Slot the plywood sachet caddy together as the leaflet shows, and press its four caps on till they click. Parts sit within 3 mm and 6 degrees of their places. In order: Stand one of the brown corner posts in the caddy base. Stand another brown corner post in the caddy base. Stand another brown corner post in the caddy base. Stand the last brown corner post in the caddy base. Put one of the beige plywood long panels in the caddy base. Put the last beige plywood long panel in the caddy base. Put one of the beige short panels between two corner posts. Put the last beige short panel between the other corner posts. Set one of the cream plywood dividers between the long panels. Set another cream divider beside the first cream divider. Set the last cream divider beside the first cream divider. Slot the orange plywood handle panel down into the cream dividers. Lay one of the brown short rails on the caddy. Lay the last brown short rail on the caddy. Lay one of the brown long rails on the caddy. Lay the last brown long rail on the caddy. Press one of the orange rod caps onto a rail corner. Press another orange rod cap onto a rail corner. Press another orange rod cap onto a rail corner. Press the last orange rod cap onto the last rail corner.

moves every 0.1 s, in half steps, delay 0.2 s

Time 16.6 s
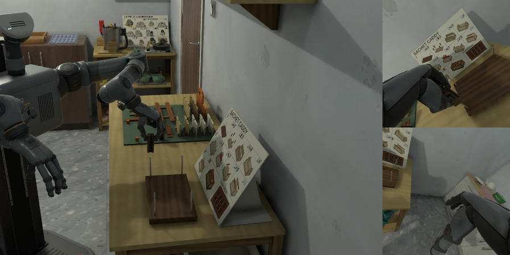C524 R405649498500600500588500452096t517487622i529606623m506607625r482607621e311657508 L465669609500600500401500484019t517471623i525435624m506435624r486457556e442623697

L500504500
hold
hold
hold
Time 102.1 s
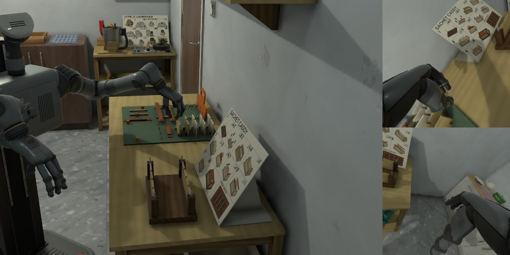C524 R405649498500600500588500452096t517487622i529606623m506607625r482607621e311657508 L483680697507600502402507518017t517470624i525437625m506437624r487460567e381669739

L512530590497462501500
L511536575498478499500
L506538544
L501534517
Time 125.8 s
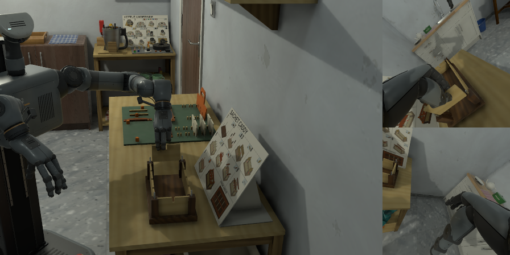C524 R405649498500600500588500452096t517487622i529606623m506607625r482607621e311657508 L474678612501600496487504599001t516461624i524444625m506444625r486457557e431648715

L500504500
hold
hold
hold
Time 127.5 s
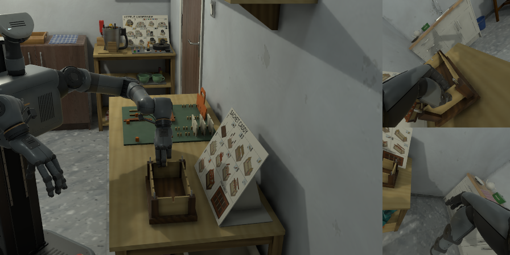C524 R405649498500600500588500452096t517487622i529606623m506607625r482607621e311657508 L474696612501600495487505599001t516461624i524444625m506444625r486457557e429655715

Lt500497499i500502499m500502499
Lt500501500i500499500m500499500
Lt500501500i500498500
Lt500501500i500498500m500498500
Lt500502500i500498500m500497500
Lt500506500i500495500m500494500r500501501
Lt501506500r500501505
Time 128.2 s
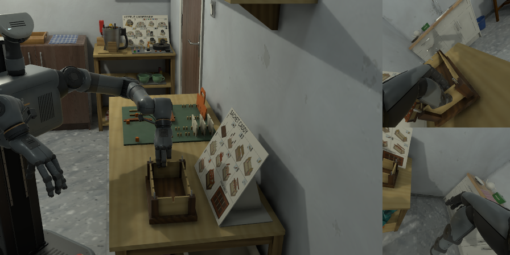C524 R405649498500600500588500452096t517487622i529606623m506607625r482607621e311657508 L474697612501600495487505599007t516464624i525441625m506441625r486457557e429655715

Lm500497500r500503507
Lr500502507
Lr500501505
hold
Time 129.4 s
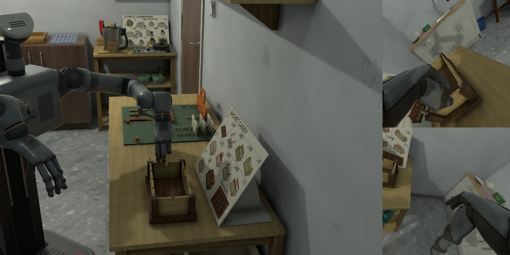C524 R405649498500600500588500452096t517487622i529606623m506607625r482607621e311657508 L474690612502600495487505599016t517470624i525437625m506437625r487460567e430653716

hold
hold
Le494532492
Le489558482
Le487564477
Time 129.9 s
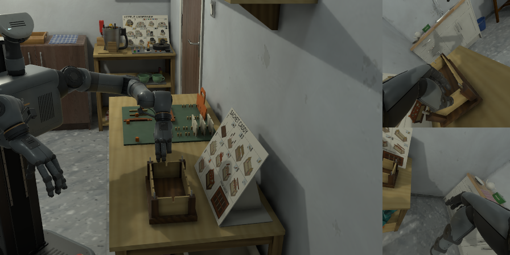C524 R405649498500600500588500452096t517487622i529606623m506607625r482607621e311657508 L474689612502600495487505599016t517470624i525437625m506437625r487460567e429655715

Le486562472
Le489548477
hold
hold
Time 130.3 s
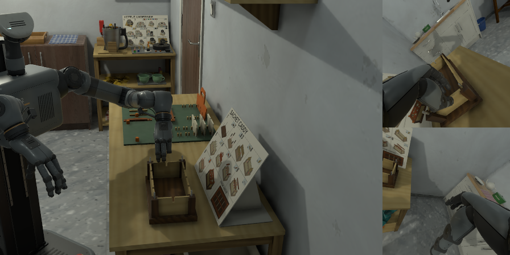C524 R405649498500600500588500452096t517487622i529606623m506607625r482607621e311657508 L474690612501600495487505599016t517470624i525437625m506437625r487460567e426668710

hold
hold
L507494517500498500500
L518488540500494500500
L530486569502484501500
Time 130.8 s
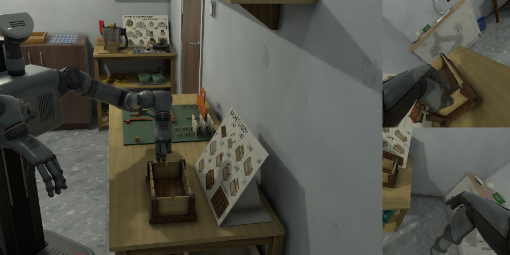C524 R405649498500600500588500452096t517487622i529606623m506607625r482607621e311657508 L474690612501600495487505599016t517470624i525437625m506437625r487460567e426668710

L541488592502474501500
L548490609500462500500
L554492617500454500500
L555494619502448501500e455490548
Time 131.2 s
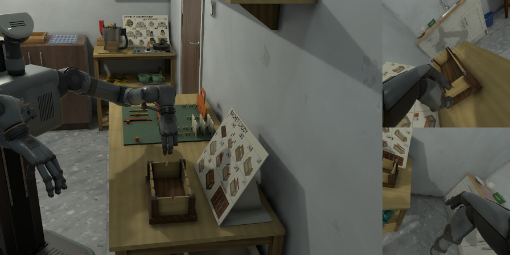C524 R405649498500600500588500452096t517487622i529606623m506607625r482607621e311657508 L481687628502600496472504596016t517470624i525437625m506437625r487460567e420665721

L555494619501444503500e460494537
L555496619501442503500
L554498617504440501500
L552498616504440501500
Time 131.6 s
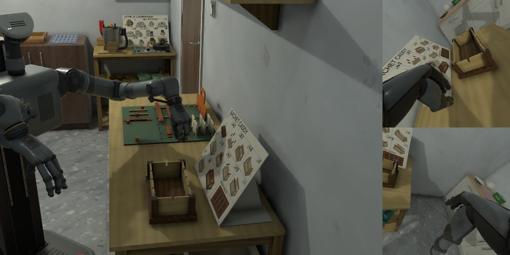C524 R405649498500600500588500452096t517487622i529606623m506607625r482607621e311657508 L493685654502600497437504578016t517470624i525437625m506437625r487460567e410663730

L554500617501440503500
L554500617501440503500
L556502618502442501500
L557504620502444501500
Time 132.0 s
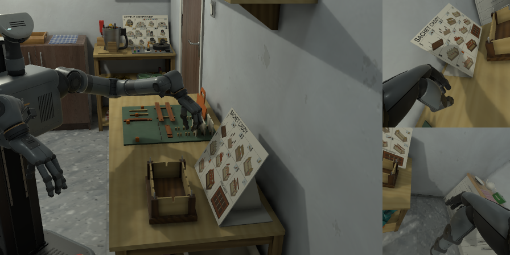C524 R405649498500600500588500452096t517487622i529606623m506607625r482607621e311657508 L505685679501600499410502543016t517470624i525437625m506437625r487460567e407662733

L557504620501446503500
L557506620501450503500
L554508617500456500500
L548514604500468500500
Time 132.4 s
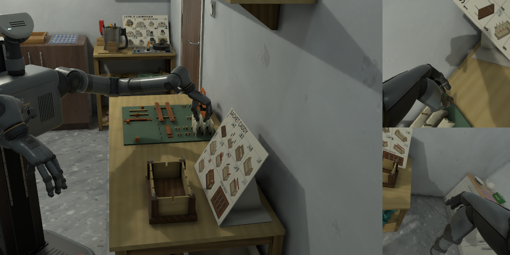C524 R405649498500600500588500452096t517487622i529606623m506607625r482607621e311657508 L517685706500600500400500503016t517470624i525437625m506437625r487460567e409660732

L541518587502480501500
L527526553
L512530521
L503524503
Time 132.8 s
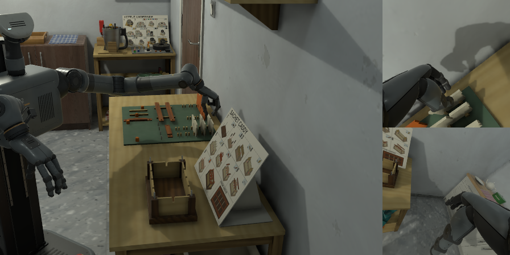C524 R405649498500600500588500452096t517487622i529606623m506607625r482607621e311657508 L526688727499600500402499483016t517470624i525437625m506437625r487460567e414658729

L502512501501500498500
L500508500
hold
hold
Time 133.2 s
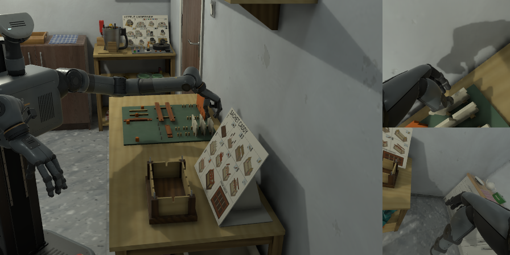C524 R405649498500600500588500452096t517487622i529606623m506607625r482607621e311657508 L527692728500600500402500483016t517470624i525437625m506437625r487460567e414659729

hold
L500516500
L499530502
L499534502
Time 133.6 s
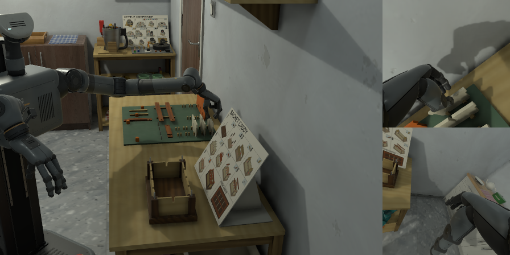C524 R405649498500600500588500452096t517487622i529606623m506607625r482607621e311657508 L527694728500600500402500483016t517470624i525437625m506437625r487460567e414660728

L500526500
L500514500
L500504500
L500500500
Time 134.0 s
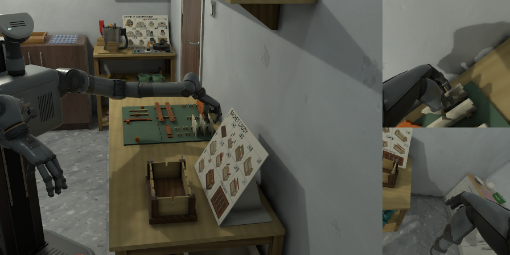C524 R405649498500600500588500452096t517487622i529606623m506607625r482607621e311657508 L527699728500600500402500483016t517470624i525437625m506437625r487460567e413662728

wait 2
Lt500494500i500505500m500505500
hold
Lt500494500i500505500m500506500
Lt500494500i499505500m500506500
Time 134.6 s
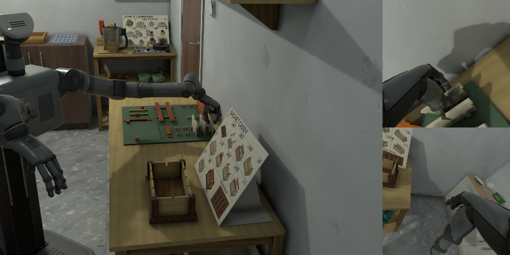C524 R405649498500600500588500452096t517487622i529606623m506607625r482607621e311657508 L527700728500600500402500483009t517466624i525440625m506440625r487460567e413662728

Lt500495500i500505500m500506500
Lt500499500i499506500m500501500
Lt500494498i500502499m500502498
Lt501489496i500503498m500504497r500500498
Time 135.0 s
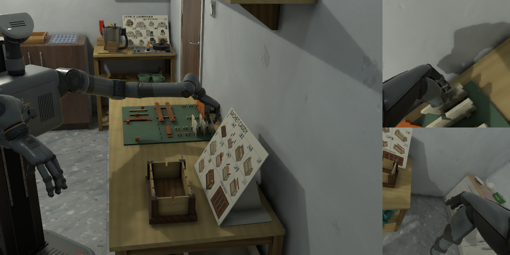C524 R405649498500600500588500452096t517487622i529606623m506607625r482607621e311657508 L527699728500600500402500483003t517464625i524444626m506444626r487460567e413662728

Lt502484494i500505497m500507497r500500497
Li499507497m500507497
L500494500r500500497
L500482500r500500497
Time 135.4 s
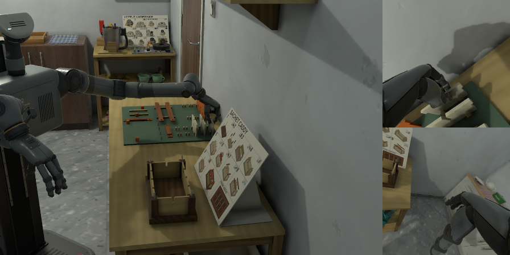C524 R405649498500600500588500452096t517487622i529606623m506607625r482607621e311657508 L527700728500600500402500483001t517462624i524444625m506444625r487460564e413662728

L500464500r500500497e504480508
L498446499
L496426492499502502500r500500497
L494406481500510500500
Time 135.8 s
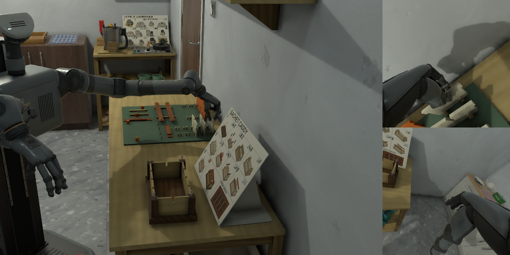C524 R405649498500600500588500452096t517487622i529606623m506607625r482607621e311657508 L527693728500600500402500483001t517462624i524444625m506444625r487460561e414659729

L487394462500518500500
L478396438500524500500m500507497r500499498
L471410417501530498500
L466428400501534498500
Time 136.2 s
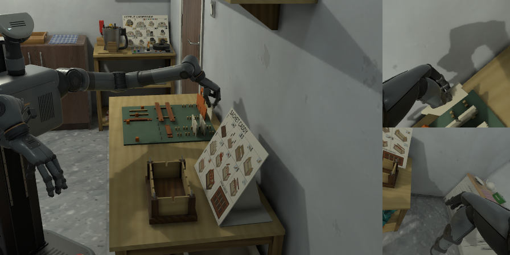C524 R405649498500600500588500452096t517487622i529606623m506607625r482607621e311657508 L524671720500600500400500494001t517462624i524444625m506444625r487460558e415652731

L464444391500536500500r500499499
L462458384500540500500e508490496
L462468380498542499500e511492493
L461476377498542499500
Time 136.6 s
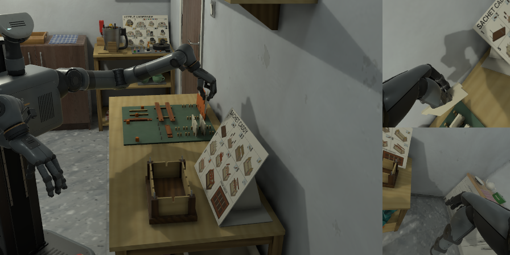C524 R405649498500600500588500452096t517487622i529606623m506607625r482607621e311657508 L517659697502600501402502521001t517462624i524444625m506444625r487458557e416649730

L459484377498542499500
L459490375498544499500
L459494375498546499500
L459498375498546499500
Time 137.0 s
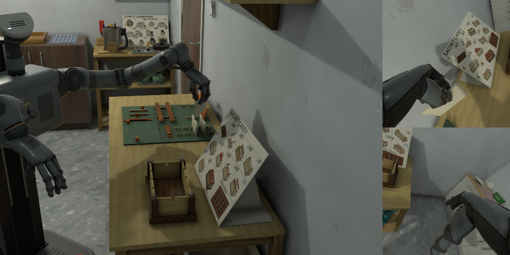C524 R405649498500600500588500452096t517487622i529606623m506607625r482607621e311657508 L508655671503600500414502551001t517462624i524444625m506444625r487458557e420649727

L459502375498544499500
L461504375498544499500
L462508374496544499500
L460510373496542499500
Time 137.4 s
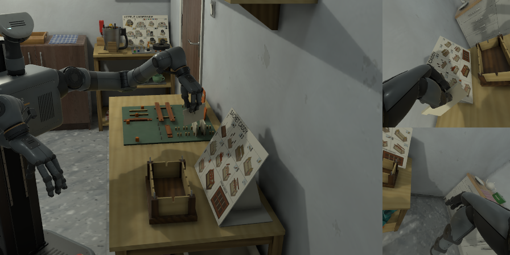C524 R405649498500600500588500452096t517487622i529606623m506607625r482607621e311657508 L499655644503600499435503576001t517462624i524444625m506444625r487458557e428650719

L459512375498540499500
L459514377498538499500
L461520377496536499500
L460524379496534499500
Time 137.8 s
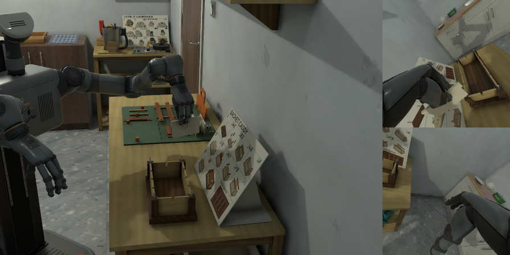C524 R405649498500600500588500452096t517487622i529606623m506607625r482607621e311657508 L491657617503600497461504592001t517462624i524444625m506444625r487458557e436653705

L461528382498530499500
L462532386498526499500
L469538403498520499500
L475544429
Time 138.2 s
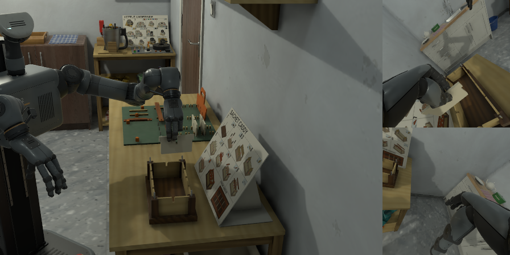C524 R405649498500600500588500452096t517487622i529606623m506607625r482607621e311657508 L482663591502600495484505599001t517462624i524444625m506444625r487458557e441655688

L487542458
L493534483498500499500
L499526497
L500516500
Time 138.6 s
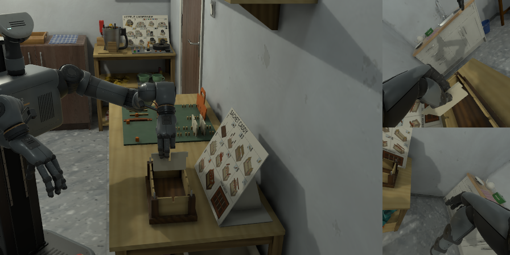C524 R405649498500600500588500452096t517487622i529606623m506607625r482607621e311657508 L479672580502600495488505599001t517462624i524444625m506444625r487458557e441659681

L500510500
L500506500
L499504502
hold
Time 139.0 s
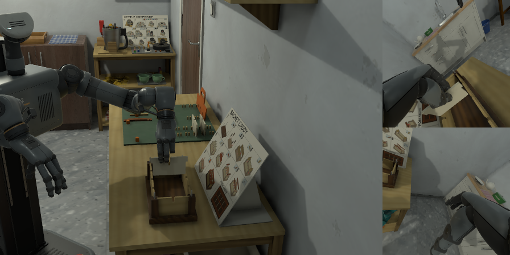C524 R405649498500600500588500452096t517487622i529606623m506607625r482607621e311657508 L479675580502600494488506599001t517462624i524444625m506444625r487458557e440660681

hold
L500500500
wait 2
L500508500503500499500
L499516502
